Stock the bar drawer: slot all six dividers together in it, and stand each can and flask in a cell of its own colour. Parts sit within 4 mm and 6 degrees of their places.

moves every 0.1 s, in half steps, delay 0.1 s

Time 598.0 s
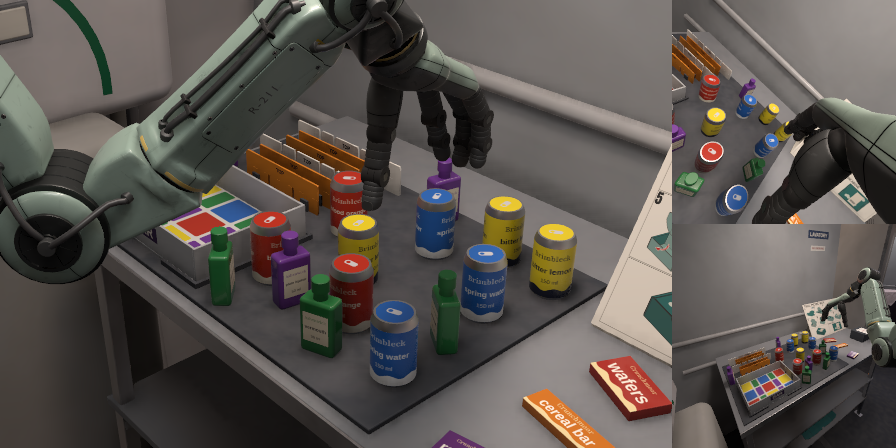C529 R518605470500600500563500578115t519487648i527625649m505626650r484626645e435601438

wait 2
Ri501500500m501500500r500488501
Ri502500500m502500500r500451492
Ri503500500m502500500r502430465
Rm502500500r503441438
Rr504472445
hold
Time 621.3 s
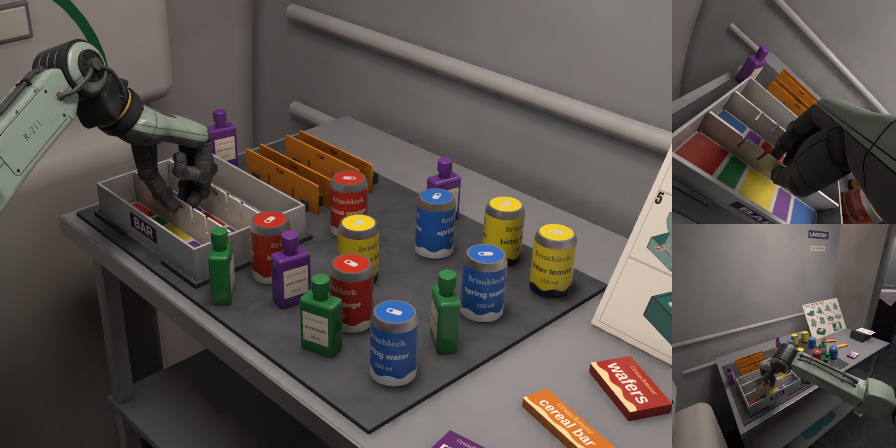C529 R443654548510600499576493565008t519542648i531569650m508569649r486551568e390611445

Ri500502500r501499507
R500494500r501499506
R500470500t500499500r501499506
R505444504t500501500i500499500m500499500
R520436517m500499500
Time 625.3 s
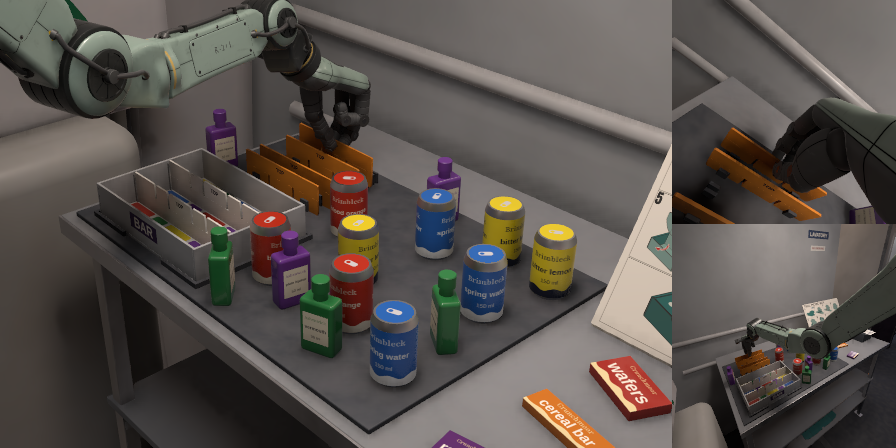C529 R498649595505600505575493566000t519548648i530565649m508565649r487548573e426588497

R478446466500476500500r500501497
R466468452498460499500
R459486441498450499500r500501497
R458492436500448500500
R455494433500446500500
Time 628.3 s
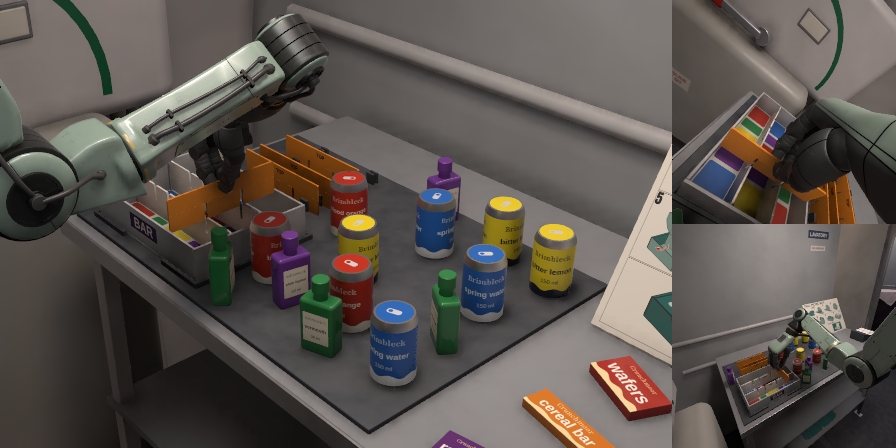C529 R459643540495599510435489575000t519548648i531565649m508565649r487552567e418605465

R500522500496500502500
R498522499
R500518500500500500500
R500518500
R500512500
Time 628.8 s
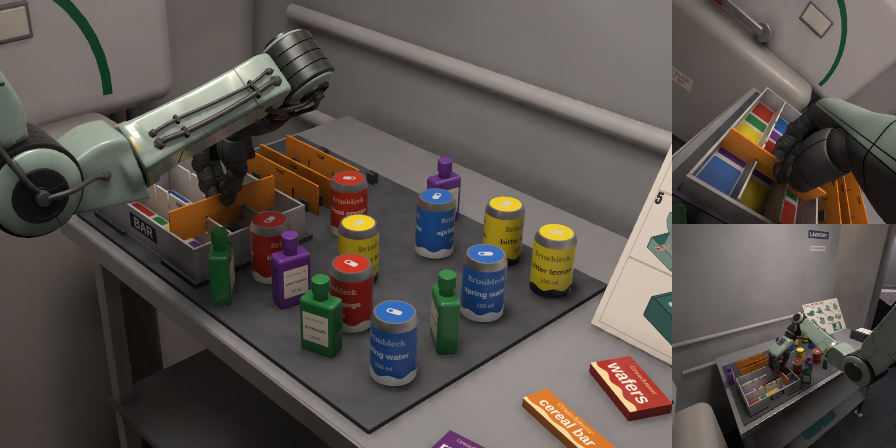C529 R460649540493599508435489575000t519548648i531565649m508565650r487552567e419605465

hold
Rt502515495m499491495
hold
R500502500
R500510500500500497500
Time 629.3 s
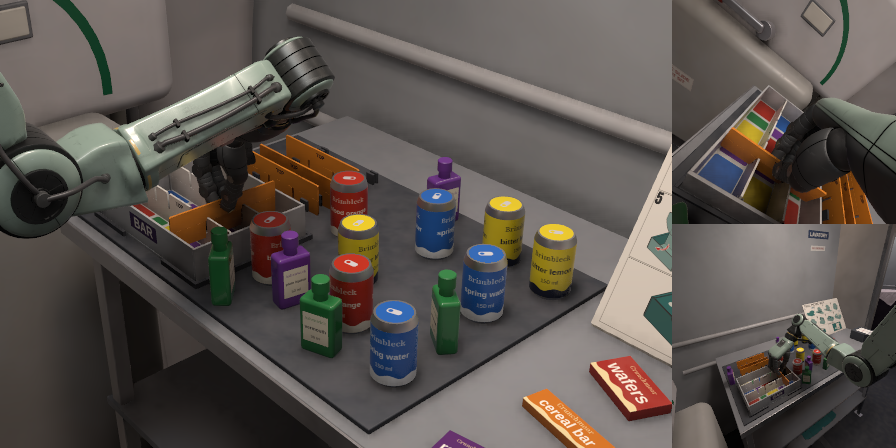C529 R459650540494599509435489575000t519548648i531565649m508565649r487552567e418605465

R500520500501502496500
R499520502502502497500
R497514500t501511496i499494498m499494497
R500508500t500504499i500498499m500498499
R500506500t500499500i500501500m500501500
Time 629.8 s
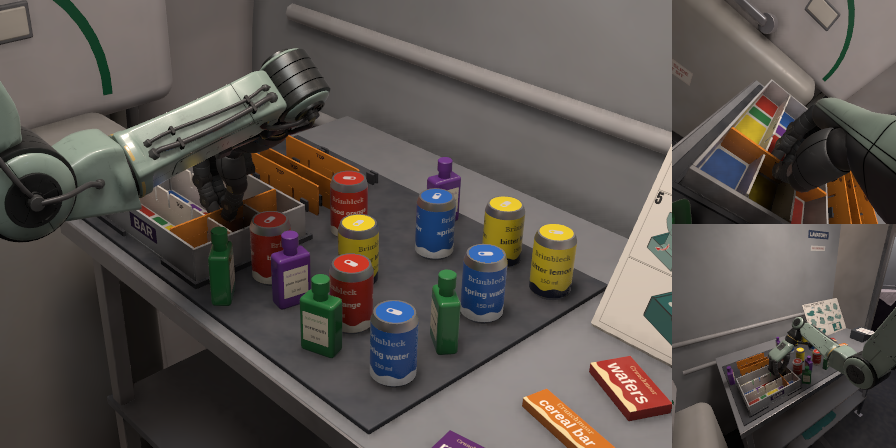C529 R459654540496599509435490576000t519548648i531565649m508565649r487552567e417605464

hold
Rt500499500i500501500m500501500
Rt500499500i500501500
Rt500497500i500503500m500503500
Rt500497500i500503500
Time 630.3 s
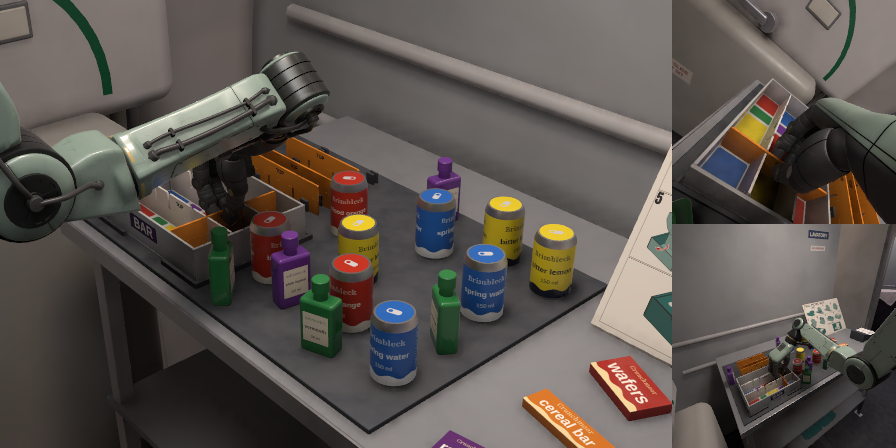C529 R459654541496599509435490576003t519545648i531568649m508568650r487552567e417605464

Rm500503500r500499502
R500496500t500498500m500502500r500498506
R500472500i500501500
R502448501t501500500i500499500m500499500r500498510
R507438510500508500500t501503500i499500500
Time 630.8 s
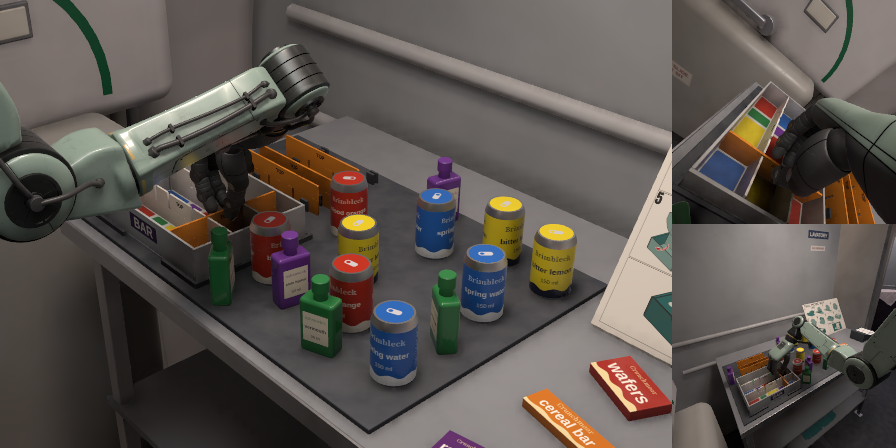C529 R460648541496599510435490576009t519542648i531570649m508570649r487550574e417605464

R513442522500520500500t500501500m500499500
R524464538499534502500t500502500i499500500
R533488550499544502500t500499500
R536504555500548500500i501499500
R538510556500550500500
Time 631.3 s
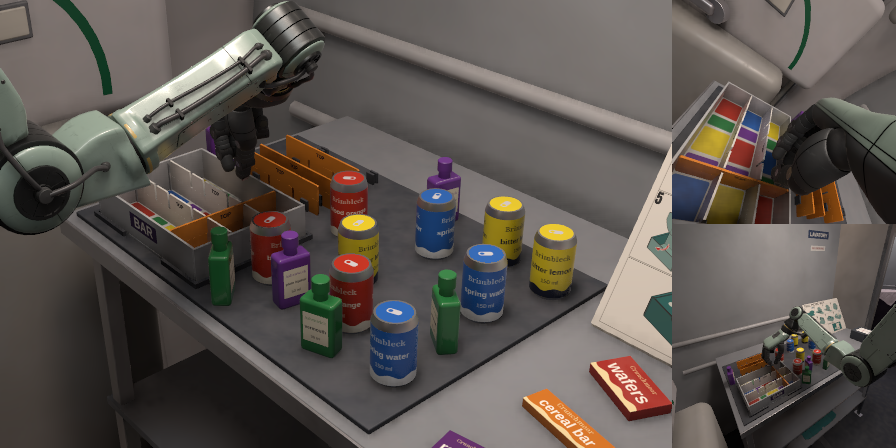C529 R467641551498600509464491593007t519544648i530570650m508569649r487549579e418604467

R537512558500552500500
R537512558500552500500
R537514558501552498500
R538514556501552498500
R538512556501552498500
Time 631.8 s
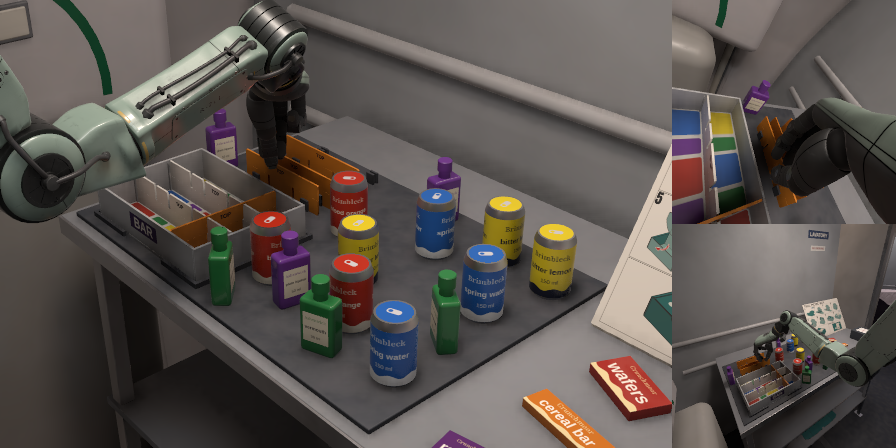C529 R477644567501600508512492599007t519543648i531569649m508569649r487549579e418603472

R537512558501552498500
R537514558498552499500
R538512559498552499500
R537512558500552500500
R535512557501550498500
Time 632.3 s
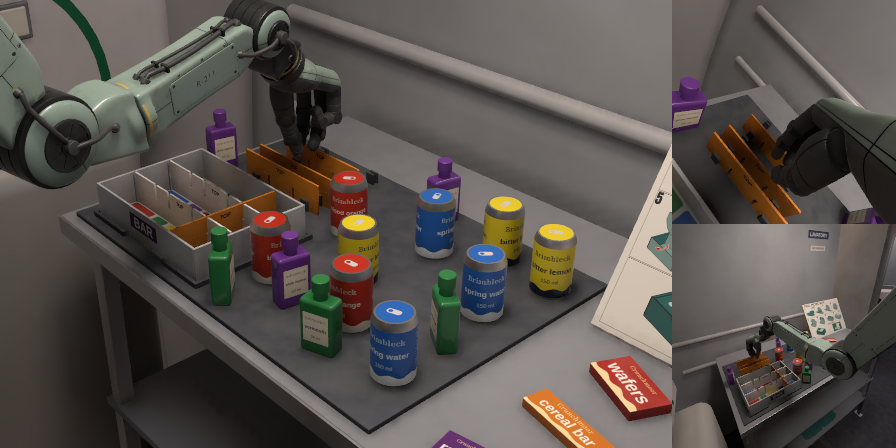C529 R487647583503600506558494581007t519543648i531569649m508569649r487549579e420598484

R529510547500542497500
R522506534500530497500
R511504518500516497500
hold
hold
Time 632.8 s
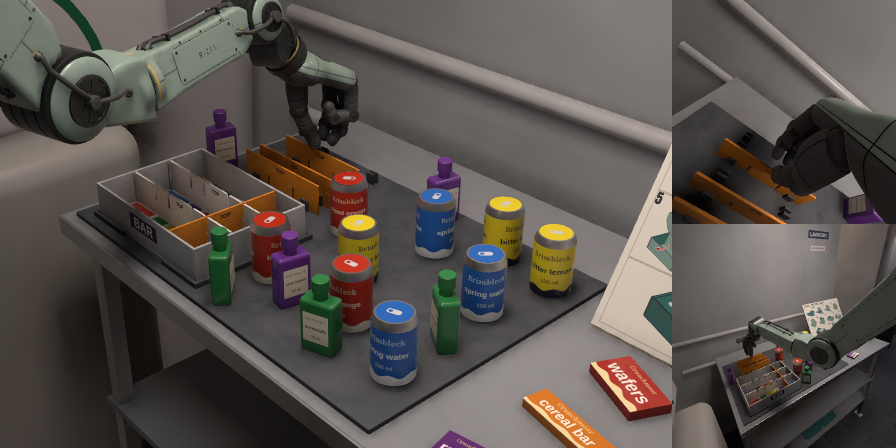C529 R493649591505600505575493565007t519543648i531569649m508569649r487549579e422592493

hold
R500510500
R500522500
R501526498
R501524498t500501500m500499500
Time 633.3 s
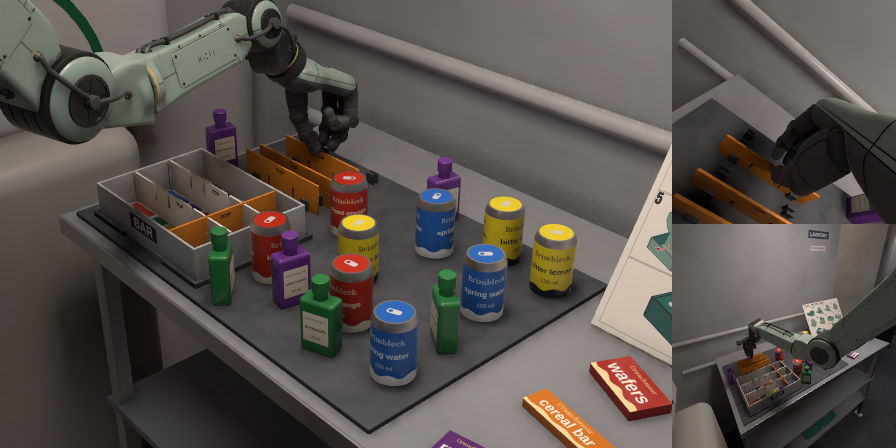C529 R493653591505600505575493565007t519543648i531569649m508569649r487549579e422592493

R500518500500502500500t500504500i500496500m500496500
R498510499
Rt500504500i499496500m500495500
R500502500t500499500i499496500m500495500
Rt500503499i499499500m500499500
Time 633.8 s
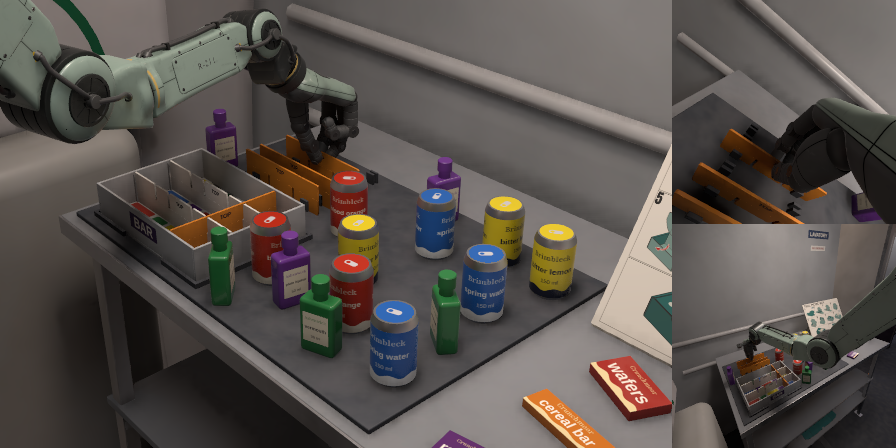C529 R493655591506600505576493565001t519545649i531565650m509565650r487549579e422592493

Rt501511496i499497498m499497497r500500497
Rt502518493i499495497m499495496
Rt502517494i499493497m499493496r500500496
R500496500t502515495r500500497
R500474500r500500497
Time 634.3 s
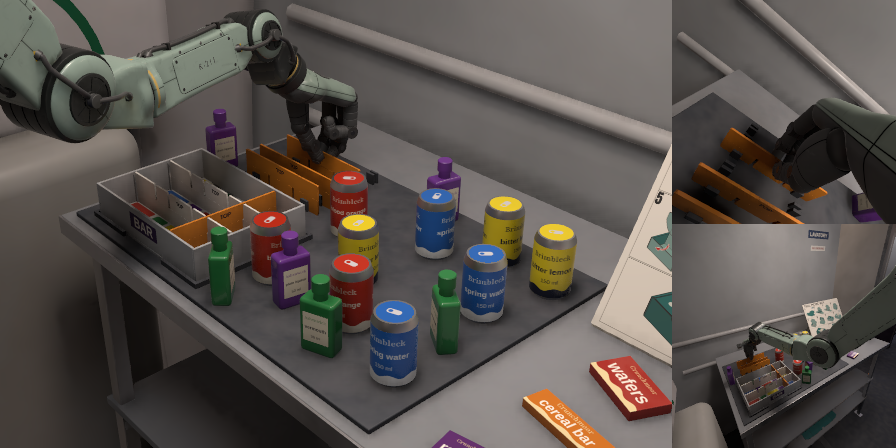C529 R493655591505600504576493565000t520548648i531565649m508565649r487549575e422592493

R498450499500498500500r500500497
R493436492500492500500r500501497
R483436482500482500500
R474452468500468500500r500501497
R464474455500456500500
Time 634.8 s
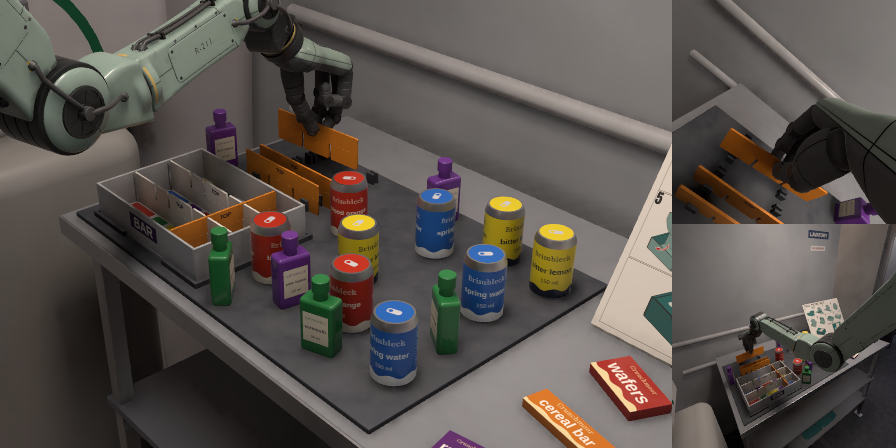C529 R490641588506600505569492572000t520548648i531565649m508565649r487550571e421594490

R457488450500450500500r500501497
R456492449500446500500
R456494449500446500500
R456494449500446500500
R454494448500446500500
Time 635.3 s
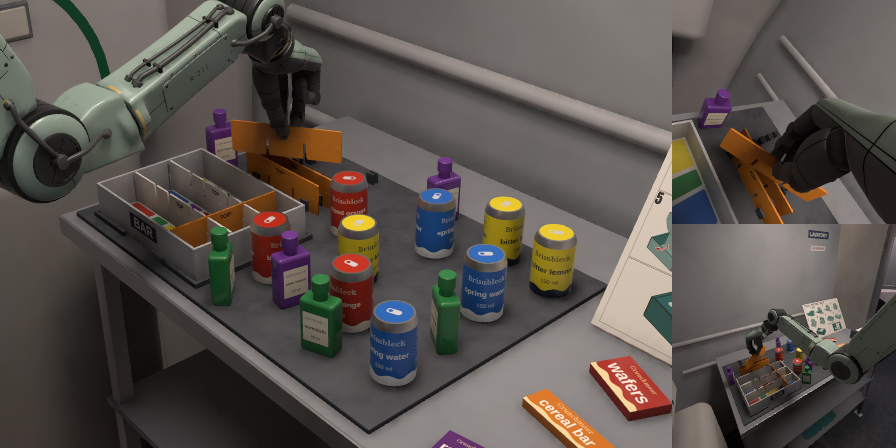C529 R478638575504600508527491596000t520548648i531565649m508565649r487551568e418601477

R457494447500446500500
R457494447497446500500
R456494449497448500500
R456494449500448500500
R456494449500446500500
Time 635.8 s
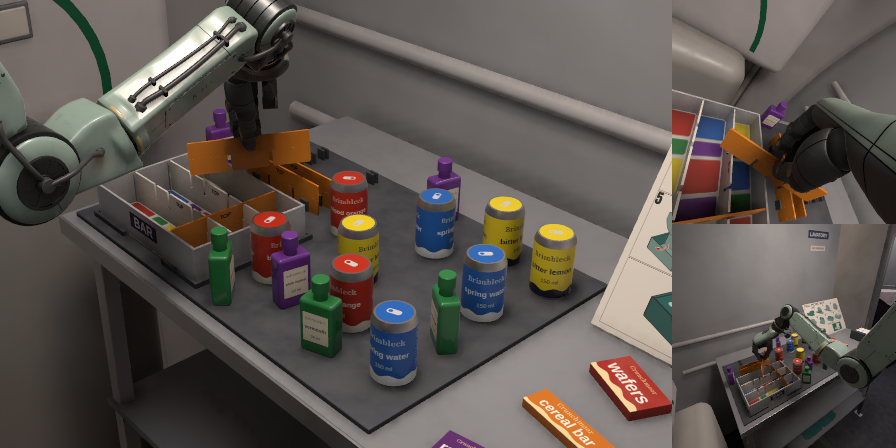C529 R464636559502600510472491596000t520548648i531565649m508565649r487551568e416604469

R456496449497446500500
R459502451497450500500
R468514463499460502500
R477524475499472502500
R488518486499484502500
